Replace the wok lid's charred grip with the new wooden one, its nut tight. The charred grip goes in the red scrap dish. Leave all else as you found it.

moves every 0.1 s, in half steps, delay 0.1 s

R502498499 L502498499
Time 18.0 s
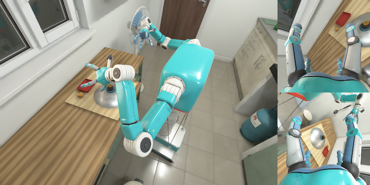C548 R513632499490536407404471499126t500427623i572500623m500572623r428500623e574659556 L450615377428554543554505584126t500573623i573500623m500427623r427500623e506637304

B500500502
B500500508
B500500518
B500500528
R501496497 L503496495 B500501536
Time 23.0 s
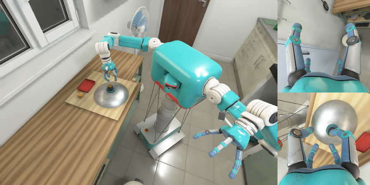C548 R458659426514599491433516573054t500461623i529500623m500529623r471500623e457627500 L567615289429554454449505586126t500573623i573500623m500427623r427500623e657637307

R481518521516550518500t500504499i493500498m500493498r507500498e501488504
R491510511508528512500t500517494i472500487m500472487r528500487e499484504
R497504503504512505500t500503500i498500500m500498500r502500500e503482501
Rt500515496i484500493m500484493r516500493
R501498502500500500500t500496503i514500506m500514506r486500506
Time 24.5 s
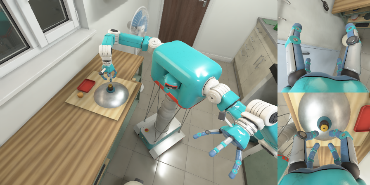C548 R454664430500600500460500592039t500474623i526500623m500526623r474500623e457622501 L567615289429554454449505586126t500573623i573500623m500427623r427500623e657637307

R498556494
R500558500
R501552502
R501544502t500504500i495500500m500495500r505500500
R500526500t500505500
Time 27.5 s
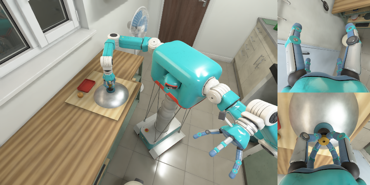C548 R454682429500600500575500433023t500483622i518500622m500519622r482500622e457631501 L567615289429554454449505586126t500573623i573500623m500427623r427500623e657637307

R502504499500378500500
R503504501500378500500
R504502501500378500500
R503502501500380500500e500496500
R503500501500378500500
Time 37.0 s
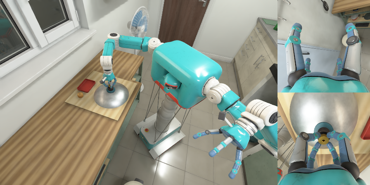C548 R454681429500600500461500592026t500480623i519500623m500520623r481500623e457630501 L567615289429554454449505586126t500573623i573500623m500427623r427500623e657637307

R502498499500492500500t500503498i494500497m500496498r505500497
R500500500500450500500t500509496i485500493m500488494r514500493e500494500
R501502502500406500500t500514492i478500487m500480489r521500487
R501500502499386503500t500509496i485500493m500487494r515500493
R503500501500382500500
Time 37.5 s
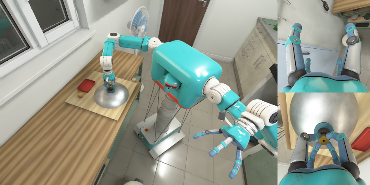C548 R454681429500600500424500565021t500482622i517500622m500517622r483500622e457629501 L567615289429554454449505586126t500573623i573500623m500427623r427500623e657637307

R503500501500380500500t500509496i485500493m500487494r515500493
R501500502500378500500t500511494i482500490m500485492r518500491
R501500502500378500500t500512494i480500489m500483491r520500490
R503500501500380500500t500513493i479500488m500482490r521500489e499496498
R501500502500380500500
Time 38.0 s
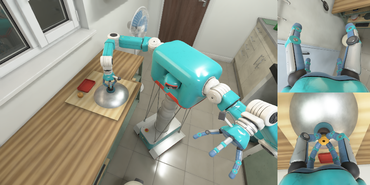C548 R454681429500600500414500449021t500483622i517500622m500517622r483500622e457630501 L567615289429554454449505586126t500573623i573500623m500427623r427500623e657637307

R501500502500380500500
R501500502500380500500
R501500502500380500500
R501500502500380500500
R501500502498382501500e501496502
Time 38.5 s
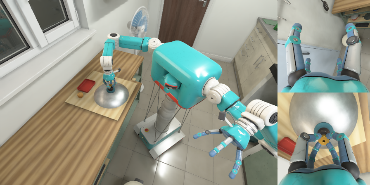C548 R454681429500600500507500400021t500483622i517500622m500517622r483500622e457630501 L567615288429554454449505586126t500573623i573500623m500427623r427500623e656637307

R501500502498380501500
R501500502500380500500
R501500502500380500500
R501500502500380500500
R501500502500382500500
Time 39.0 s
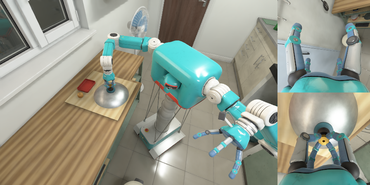C548 R454681429500600500588500453021t500483622i517500622m500517622r483500622e457630501 L567615288429554454449505586126t500573623i573500623m500427623r427500623e656637307

R501500502500380500500e500496500
R501500502498380501500
R501500502498380501500
R501500502500380500500
R501500502500380500500t500510495i484500492m500486493r516500492
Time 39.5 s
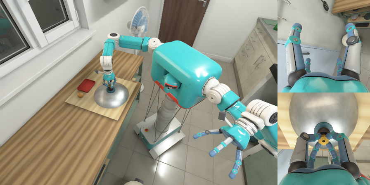C548 R454681429500600500582500558021t500483622i517500622m500517622r483500622e457630501 L567615289429554454449505586126t500573623i573500623m500427623r427500623e657637307

R501498502498380501500t500503499i494500498m500495498r506500498
R503496501498396501500t500499500i501500500m500501500r499500500e501492502
R503496501500478500500t500498500i502500500m500502500r498500500
R500496500500568500500t500497500i503500500m500503500r497500500
R500496500500612500500t500496500i503500500m500504500r496500500
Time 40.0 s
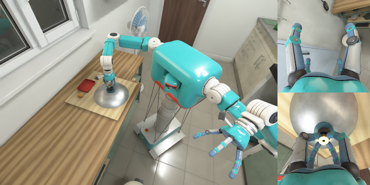C548 R454681429500600500533500595026t500480622i520500623m500519622r481500623e457629501 L567615289429554454449505586126t500573623i573500623m500427623r427500623e657637307

R500496500500618500500t500495500i506500500m500506501r494500500
R502496499500620500500m500505501r494500500
R502498499502620499500r496500501
R501498502502620499500r498500500
R501498502500620500500e500494500
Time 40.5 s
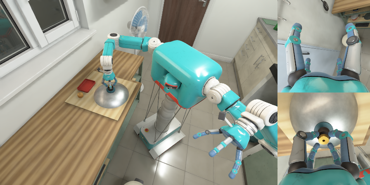C548 R454681429500600500599500513037t500475622i526500623m500525623r474500623e457630501 L567615289429554454449505586126t500573623i573500623m500427623r427500623e657637307

R501498502500620500500t500499501
R502496499500620500500
R502496499500620500500
R500498500500620500500
R501498502502620499500
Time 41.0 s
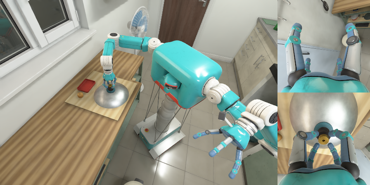C548 R454681429500600500546500411038t500474623i526500623m500526623r474500623e457630501 L567615289429554454449505586126t500573623i573500623m500427623r427500623e656637307

R501498502502620499500e499494498
R500498500500620500500
R500496500500620500500
R503498501500618500500
R503498501500620500500
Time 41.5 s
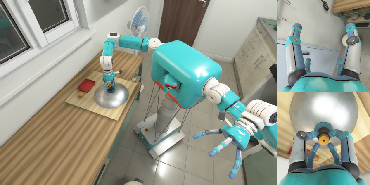C548 R454681429500600500441500419038t500474623i526500623m500526623r474500623e457629501 L567615289429554454449505586126t500573623i573500623m500427623r427500623e656637307

R502498499500620500500
R500496500500620500500e500492500
R501498502500620500500
R501498502500620500500
R503498501500618500500
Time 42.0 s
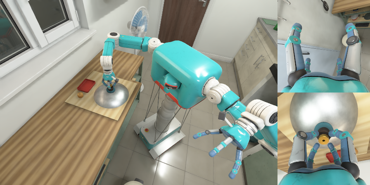C548 R454681429500600500402500518038t500474623i526500623m500526623r474500623e457629501 L567615289429554454449505586126t500573623i573500623m500427623r427500623e656637307

R500496500500620500500t500505499i497500500m500497500r503500500
R500496500500620500500t500506499i491500500m500496500r510500500
R503498501500612500500t500505500i496500500m500496500
R503498501500570500500t500504500i496500500m500496500r504500500
R501498502500526500500t500504500i496500500m500496500r503500500
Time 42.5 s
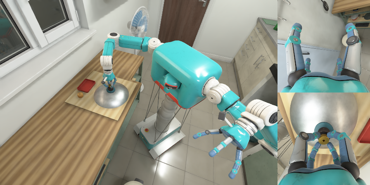C548 R454681429500600500456500590029t500479623i521500623m500522623r481500623e457629501 L567615289429554454449505586126t500573623i573500623m500427623r427500623e656637307

Rt500504500m500496500r500500501
R500498500t500502499i496500498m500496498r505500498
R500498500500492500500t500508496i488500494m500489494r514500493
R501500502500450500500t500514493i481500489m500481490r522500488
R500500500500406500500t500515492i479500488m500480489r523500487e500496500
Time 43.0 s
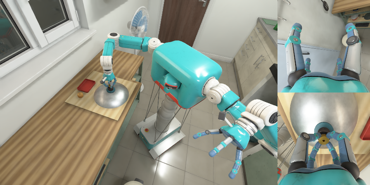C548 R454681429500600500447500585022t500482622i518500622m500518622r483500622e457630501 L567615289429554454449505586126t500573623i573500623m500427623r427500623e656637307

R502500499500384500500i480500489m500482490
R501500502498380501500t500513493r521500488
R501500502498380501500
R502500499500380500500
R502500499500380500500
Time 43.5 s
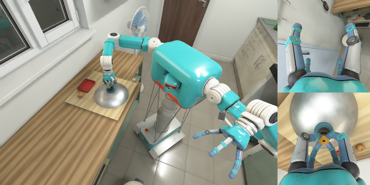C548 R454681429500600500400500503021t500483622i518500622m500518621r483500622e457629501 L567615289429554454449505586126t500573623i573500623m500427623r427500623e657637307

R503498501500380500500e500496500
R503498501498380501500
R502500499498380501500
R502500499500380500500
R502498499500380500500
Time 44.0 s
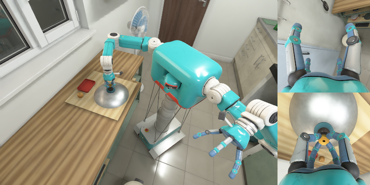C548 R454681429500600500463500407021t500483622i518500622m500518621r483500622e457630501 L567615289429554454449505586126t500573623i573500623m500427623r427500623e657637307

R503498501500380500500
R503498501498380501500e500496500
R503500501498380501500
R501498502500380500500
R501498502500380500500
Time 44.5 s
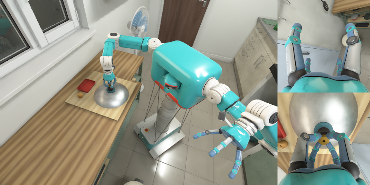C548 R454681429500600500558500419021t500483622i518500622m500518621r483500622e457629501 L567615289429554454449505586126t500573623i573500623m500427623r427500623e656637307

R500500500500380500500
R500500500498380501500e500498500
R501498502498380501500
R501498502498380501500
R500500500500380500500
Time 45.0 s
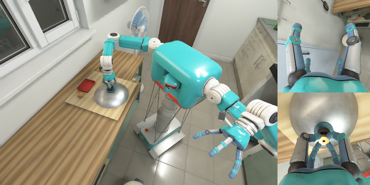C548 R454681429500600500596500528021t500483622i518500622m500518621r483500622e457630501 L567615288429554454449505586126t500573623i573500623m500427623r427500623e656637307

R500500500501380502500
R500498500498380501500t500510495i485500493m500487494r516500492e501496502
R500496500498380501500t500503499i495500498m500495499r506500498
R500496500500396500500t500499500i501500500m500501500r499500500
R500496500500476500500t500498500i502500500m500502500r498500500
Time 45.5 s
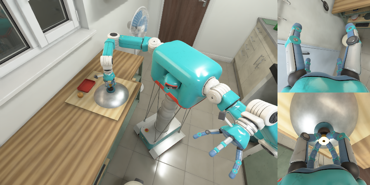C548 R454681429500600500530500596023t500482622i519500622m500518622r482500623e457629501 L567615289429554454449505586126t500573623i573500623m500427623r427500623e657637307

R500496500500562500500t500497500i503500500m500503500r497500500
R501496502500604500500t500496500i504500500m500504500r496500500
R501496502500614500500t500494500i505500500m500505500r494500500
R500496500500614500500e500494500
R500498500500612500500i503500501m500503501
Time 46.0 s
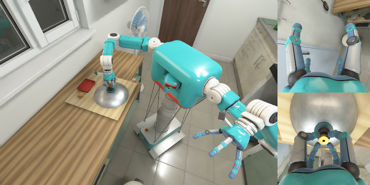C548 R454680429500600500587500550036t500475623i524500622m500524622r476500623e457630501 L567615289429554454449505586126t500573623i573500623m500427623r427500623e657637307

R502498499500614500500t500499501
R503498501502614499500
R501496502502614499500
R500498500500614500500
R500498500500614500500e500494500
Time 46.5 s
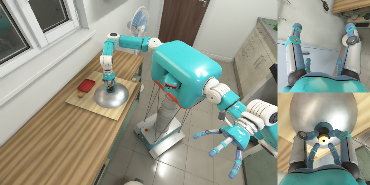C548 R454680429500600500586500449038t500474623i526500623m500526623r474500623e457630501 L567615289429554454449505586126t500573623i573500623m500427623r427500623e657637307

R503498501500612500500
R503496501500614500500
R503498501500614500500
R500498500500614500500
R500498500500612500500
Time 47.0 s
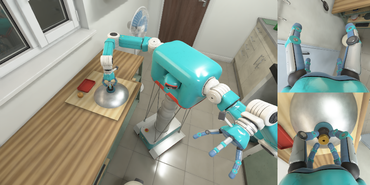C548 R454680429500600500508500400038t500474623i526500623m500526623r474500623e457629501 L567615289429554454449505586126t500573623i573500623m500427623r427500623e657637307

R500498500499612498500e500494500
R501498502499614498500t500505500i495500500m500496500r504500500
R501496502502614499500t500506500m500495500r505500500
R502496499502606499500t500506500i495500500m500495500
R502496499500566500500t500506500i494500500m500495500r505500500
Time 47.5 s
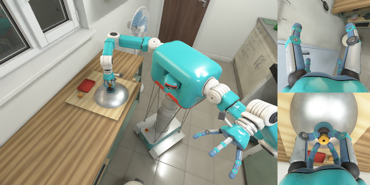C548 R454680429500600500418500443031t500479624i522500623m500523623r477500623e457629501 L567615289429554454449505586126t500573623i573500623m500427623r427500623e656637307

R501498502500524500500i495500500m500495500r505500500
R501498502t500502499i498500499m500499499r501500499
Rt500507496i491500495m500491496r508500496
R500498500500492500500t500513493i483500491m500483491r515500492
R500500500498454501500t500516492i479500489m500479489r520500490
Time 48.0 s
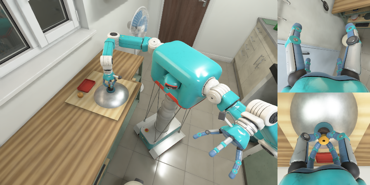C548 R454681429500600500408500460024t500481623i519500623m500519623r481500622e457629501 L567615289429554454449505586126t500573623i573500623m500427623r427500623e656637307

R500500500498412501500t500516492i479500489r520500490
R503500501500390500500m500480489
R502500499500386500500e500498500
R502500499500386500500
R502500499498386501500
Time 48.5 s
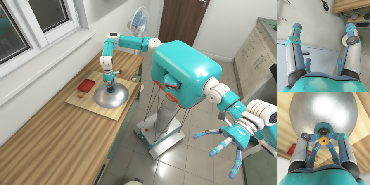C548 R454681429500600500470500404022t500483623i517500622m500518622r482500622e457629501 L567615289429554454449505586126t500573623i573500623m500427623r427500623e657637307

R502500499500386500500
R501500502500386500500
R502500499500386500500
R503500501498386501500e501496502
R503500501498386501500
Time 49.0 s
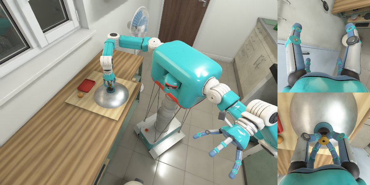C548 R454681429500600500569500427022t500483623i517500622m500518622r482500622e457630501 L567615289429554454449505586126t500573623i573500623m500427623r427500623e657637307

R503500501500388500500
R503500501500388500500
R503500501500386500500
R503500501500386500500
R500500500500386500500
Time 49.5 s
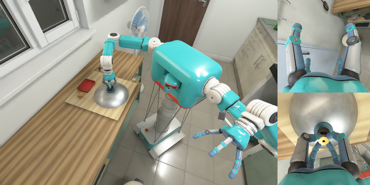C548 R454681429500600500594500534022t500483623i517500622m500518622r482500622e457630501 L567615289429554454449505586126t500573623i573500623m500427623r427500623e657637307

R501500502500386500500e500496500
R503498501498386501500
R503498501500388500500
R501496502500394500500
R501490502500432500500
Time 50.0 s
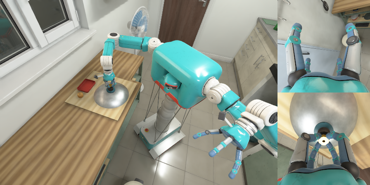C548 R454681429500600500528500596022t500483623i517500622m500518622r482500622e457629501 L567615289429554454449505586126t500573623i573500623m500427623r427500623e657637307

R501488502
R500488500
hold
hold
R503498501
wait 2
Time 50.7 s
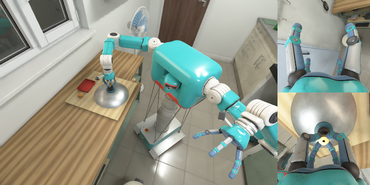C548 R454679429500600500508500600022t500483623i517500622m500518622r482500622e457629501 L567615289429554454449505586126t500573623i573500623m500427623r427500623e657637307

hold
R498478507500502500500
R495464518500506500500
R490482543500518500500
R483508566500530500500
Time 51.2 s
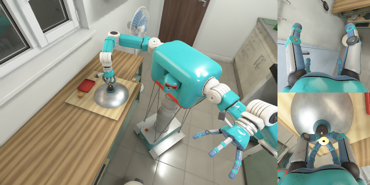C548 R452675433500600500515500599022t500483623i517500622m500518622r482500622e458627505 L567615288429554454449505586126t500573623i573500623m500427623r427500623e657637307

R477524581500536500500
R474526586500538500500
R476528585500538500500
R476528585500536500500e536480568
R476528583500536500500e536478562
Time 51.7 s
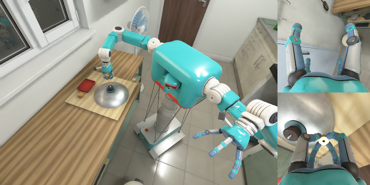C548 R446683456500600500547500588022t500483623i517500622m500518622r482500622e465624525 L567615289429554454449505586126t500573623i573500623m500427623r427500623e656637307

R477528581500538500500
R480532571500536500500
R486542557500530500500
R489548537500518500500
R493552523
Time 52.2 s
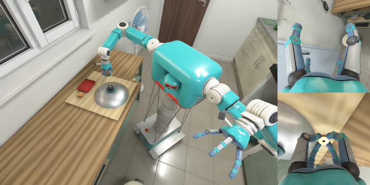C548 R441694473500600500570500571022t500483623i517500622m500518622r482500622e472623535 L567615289429554454449505586126t500573623i573500623m500427623r427500623e656637307

R497550511
R499542504t500512494i485499492m500485492r514499493
R501524502t500504498i495500498m500495498r505500498
R502508499t500499500i501500500m500501500r499500500
Rt500498500i502500500m500502500r498500500
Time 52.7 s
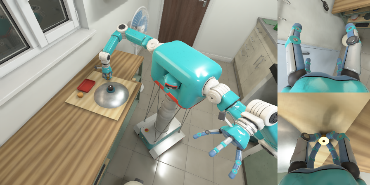C548 R440703474500600500570500571024t500482623i519500623m500519622r481500622e472627535 L567615289429554454449505586126t500573623i573500623m500427623r427500623e656637307

Rt500497500i503500500m500503500r497500500
R501500502t500496500i503500500m500504500r496500500
Rt500493500i506500500m500506500r494500500
Rt500495500r495500501
Rm500503501
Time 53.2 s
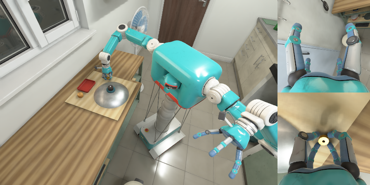C548 R440704474500600500570500571037t500475623i524500623m500525622r475500622e472627535 L567615289429554454449505586126t500573623i573500623m500427623r427500623e656637307

R502480499t500499500
R501448497
R506422486497508503500t500498500i503500500m500502500r498500500
R513412462494524508500t500498500
R521416439489542512500t500496500i505500501m500505500r495500500
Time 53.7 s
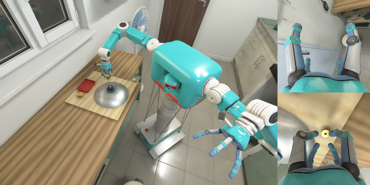C548 R441690470497600498576504565041t500472623i528500623m500527623r473500623e473622536 L567615289429554454449505586126t500573623i573500623m500427623r427500623e656637307

R527432420483554514500m500504500
R531444411479560515500t500495500i505500500m500506500r494500500
R531452406475562514500t500496500m500504500
R534460401474562510500t500496500i504500500m500504500r496500500e464512446
R535472399473558508500m500502500r498500500e459514431
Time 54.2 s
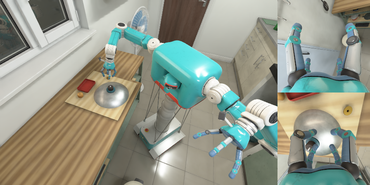C548 R449675446480597485596523515053t500467623i533500623m500534623r466500623e466622526 L567615289429554454449505586126t500573623i573500623m500427623r427500623e657637307

R530486409477548507500
R524496430481536506500
R516500457486522502500
R509500481494510500500
R502498493498504501500
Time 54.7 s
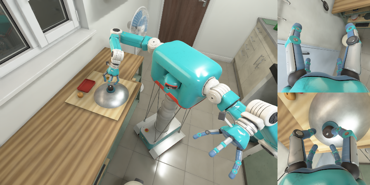C548 R454674429470593478595526483056t500465623i535500623m500535623r466500623e460627513 L567615289429554454449505586126t500573623i573500623m500427623r427500623e657637307

hold
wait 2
R503498501
R503502501
R501524502
R500546500
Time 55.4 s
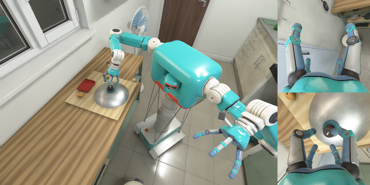C548 R454675429470593478595527483056t500465623i535500623m500535623r466500623e460628513 L567615289429554454449505586126t500573623i573500623m500427623r427500623e657637307

R498552501
R498548501t500504500i495500500m500495500r504500500
R500528500t500512500i488500500m500488500r512500500
R501510502t500512500i488500500m500488500r512500500
Rt500503499i495500499m500495499r504500499
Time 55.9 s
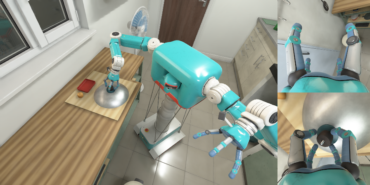C548 R454686429470593478595527483043t500472623i529500624m500529624r471500623e460633512 L567615289429554454449505586126t500573623i573500623m500427623r427500623e657637307

Rt500505498i492500497m500491497r508500497
R500500500t500508496i487500494m500486494r513500494
Rt500509497i487500495r513500495
Rr512500496
hold
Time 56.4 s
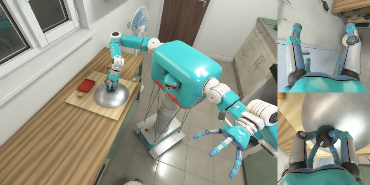C548 R454687429470593478595527483037t500475622i526500623m500526623r475500622e460633512 L567615289429554454449505586126t500573623i573500623m500427623r427500623e657637307

R500494500
R502476499
R501454502
R501440502
R497438503
